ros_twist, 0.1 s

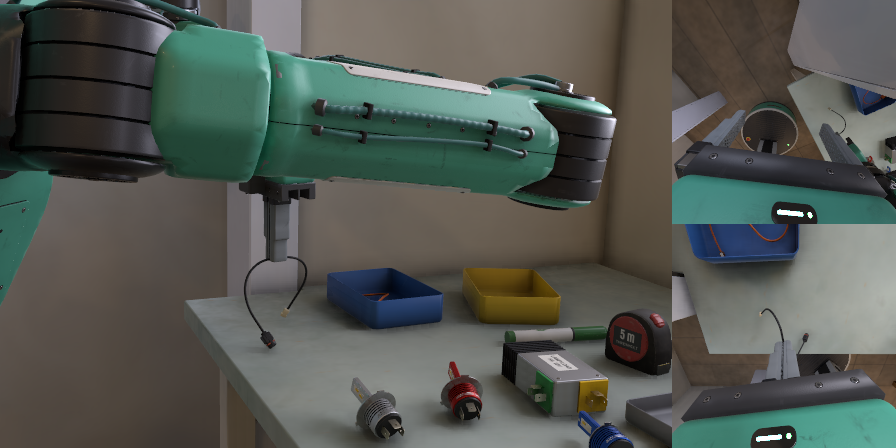R 500 -229 111, 1 0 -100, -67 -74 -1, 1. L 605 -38 273, 0 0 -100, 0 -100 0, 110. Camera -456 -581 345, 94 27 -19, 28 -96 2

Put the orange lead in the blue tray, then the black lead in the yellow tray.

right_twist: {linear: {x: -0.006, y: -0.049, z: 0.145}, angular: {x: 0.01, y: 0.03, z: 0.40}}
right_gripper: {position: 0.000}
left_twist: {linear: {x: 0.000, y: 0.000, z: 0.000}, angular: {x: 0.00, y: 0.00, z: 0.00}}
left_gripper: {position: 0.110}
